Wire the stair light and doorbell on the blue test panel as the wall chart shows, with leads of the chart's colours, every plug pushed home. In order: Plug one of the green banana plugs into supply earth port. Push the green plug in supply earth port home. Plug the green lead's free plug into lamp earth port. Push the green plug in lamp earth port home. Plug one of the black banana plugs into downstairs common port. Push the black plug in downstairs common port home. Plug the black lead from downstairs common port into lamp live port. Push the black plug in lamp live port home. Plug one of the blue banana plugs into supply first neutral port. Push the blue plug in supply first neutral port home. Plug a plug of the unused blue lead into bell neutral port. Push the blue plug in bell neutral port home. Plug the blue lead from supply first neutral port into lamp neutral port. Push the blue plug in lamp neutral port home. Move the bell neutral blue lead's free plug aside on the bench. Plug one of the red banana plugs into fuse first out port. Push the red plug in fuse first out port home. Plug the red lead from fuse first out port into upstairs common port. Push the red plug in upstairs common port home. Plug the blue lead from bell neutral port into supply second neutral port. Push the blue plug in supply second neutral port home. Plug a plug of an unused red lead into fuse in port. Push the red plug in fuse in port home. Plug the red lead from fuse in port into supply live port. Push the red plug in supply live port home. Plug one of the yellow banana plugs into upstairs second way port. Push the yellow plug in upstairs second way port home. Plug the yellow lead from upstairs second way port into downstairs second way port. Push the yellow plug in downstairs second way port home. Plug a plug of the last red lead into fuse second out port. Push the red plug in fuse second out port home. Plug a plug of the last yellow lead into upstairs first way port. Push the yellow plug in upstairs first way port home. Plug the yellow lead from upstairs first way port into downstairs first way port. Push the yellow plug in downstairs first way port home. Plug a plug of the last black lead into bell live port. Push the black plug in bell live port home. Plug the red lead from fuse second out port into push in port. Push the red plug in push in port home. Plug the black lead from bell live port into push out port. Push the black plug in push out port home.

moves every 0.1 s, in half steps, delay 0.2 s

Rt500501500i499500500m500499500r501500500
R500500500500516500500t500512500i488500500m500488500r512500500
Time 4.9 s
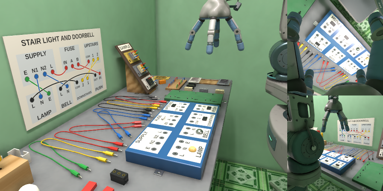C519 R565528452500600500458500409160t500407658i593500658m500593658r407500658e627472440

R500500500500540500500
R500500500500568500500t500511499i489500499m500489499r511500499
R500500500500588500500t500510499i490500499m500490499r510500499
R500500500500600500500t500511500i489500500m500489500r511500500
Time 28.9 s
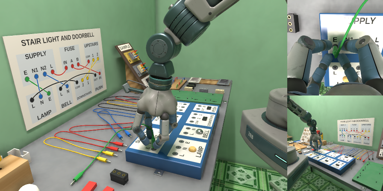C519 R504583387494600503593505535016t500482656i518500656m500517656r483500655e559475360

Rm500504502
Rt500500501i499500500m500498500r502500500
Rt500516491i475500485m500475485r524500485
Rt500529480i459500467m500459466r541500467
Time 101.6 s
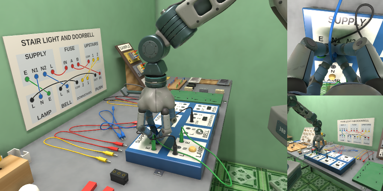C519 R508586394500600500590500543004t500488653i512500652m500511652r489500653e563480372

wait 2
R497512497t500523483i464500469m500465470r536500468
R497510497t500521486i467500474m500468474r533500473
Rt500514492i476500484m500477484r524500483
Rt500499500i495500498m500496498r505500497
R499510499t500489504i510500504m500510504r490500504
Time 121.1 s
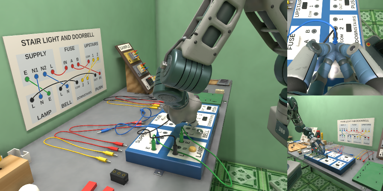C519 R535580415531565569545553429002t500488659i511500661m500509659r492500660e548482359

hold
hold
hold
hold
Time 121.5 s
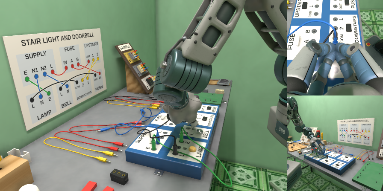C519 R535580415531565569545553429002t500488659i511500661m500509659r492500660e549482360

hold
R501506499t500524485i465500475m500468477r534500475
R501512496t500522487i467500478m500470480r531500478
R501512496t500521488i469500480m500472482r530500480
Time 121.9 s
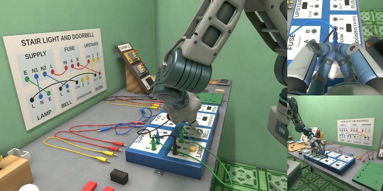C519 R535581415531565569545553429002t500488659i511500661m500509659r492500660e548482359

R500510497t500520489i470500481m500473483r528500482
R500508497t500519489i471500482m500474484r527500482
R500506497i472500482m500475484r527500483
R498508496t500518490i473500483r526500484
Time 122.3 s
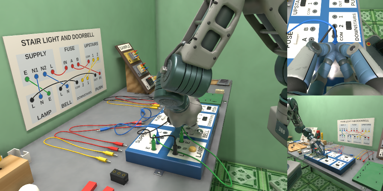C519 R535583415531565569545554429003t500488660i511500661m500510660r492500660e547483359

Rm500476485
R497502497
R496500493
R494500489r525500484
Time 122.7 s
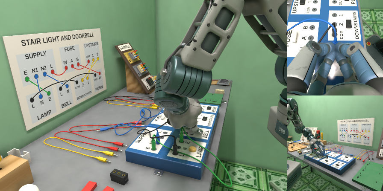C519 R535583414532565569545554429003t500488659i511500661m500510660r492500660e547484358

R493500487
R491502489i473500484
R494502492
R497502494
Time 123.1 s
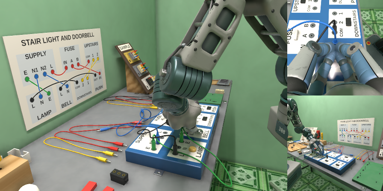C519 R534583411532565569545554429003t500487660i512500661m500510660r492500660e547484357

R497500497
hold
hold
hold
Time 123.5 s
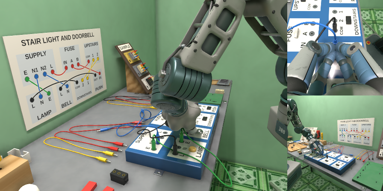C519 R533583411532565569545553429003t500487660i512500661m500510660r492500660e546484356

hold
hold
hold
hold
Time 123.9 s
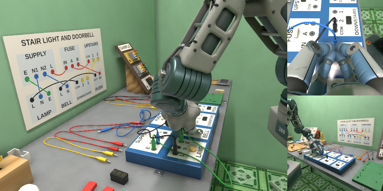C519 R533583411532565569545553429003t500488659i512500661m500510660r492500660e546484357

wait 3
R499504499
R499506499t500526483i461500471m500465473r537500472
R499506499t500536472i448500451m500452454r550500452
R499508499t500540468i444500443m500449447r553500444
R499508499
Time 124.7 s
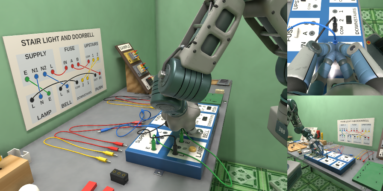C519 R533584411532565569545554429002t500488659i512500661m500509659r492500660e546485356

R500508500t500539469i445500445m500450449r552500446
R500506500t500530478i455500460m500460464r541500462
Rt500511491i481500484m500485487r515500486
Rt500497498i503500496m500506498r493500497
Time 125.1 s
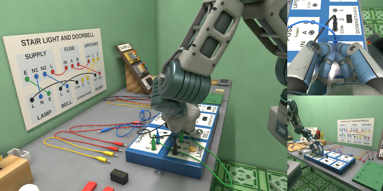C519 R533585411532565569545554429002t500488659i512500661m500509659r493500660e545486356

Rt500495498i506500496m500508499r490500498
Rt500495500i506500498r492500500
hold
Rt500499501i502500501
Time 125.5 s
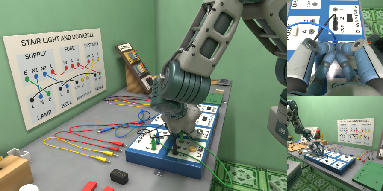C519 R533585411531565569545553429014t500483657i517500657m500516657r484500657e545486356

R500500500499500501500t500496500i504500501m500505500r495500500
R503498503485500507500
R504494507472500512500t500495500i504500500m500506500r494500500
R506492511465500516500
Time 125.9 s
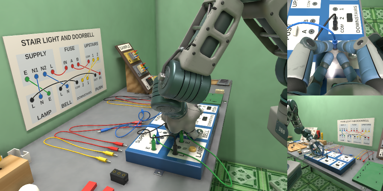C519 R533585410530569566544551427021t500480657i520500657m500519657r481500657e547483358

R506494511465500516500m500502500r498500500
R505492513465500516500i501500500
R506492514464500515500e565466545
R506492514462500516500e562472542
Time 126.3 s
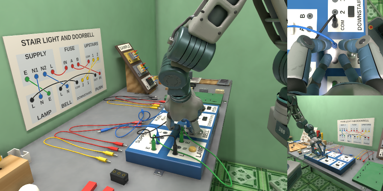C519 R534584413520588544539534414027t500477658i523500657m500523657r477500657e560473369

R506492514464500518500
R506494514465500516500
R506496514464500515500t500501500
R504498510464502515500t500508497i488500495m500488495r512500495
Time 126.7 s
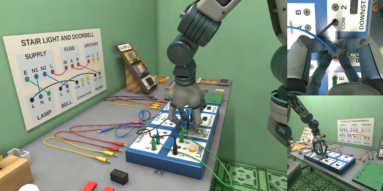C519 R535583415508598520536515408027t500477658i523500657m500523657r477500657e572467377

R504498510466502515500t500503500i497500500m500497500r503500500
R502498507479500510500t500511495i483500492m500484492r516500492
R501500501490500504500t500498501i503500502m500503502r497500502
hold
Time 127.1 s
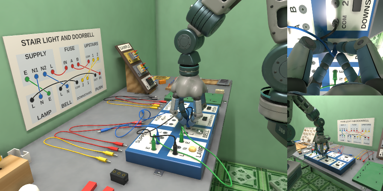C519 R535583416500600501535501406014t500483656i516500655m500516655r484500655e576466385

Rt500500501i498500499m500499500r501500500
Rt500516491i475500485m500476485r524500485
Rt500529480i459500466m500459467r541500467
Rt500528479i460500465m500462467r539500466
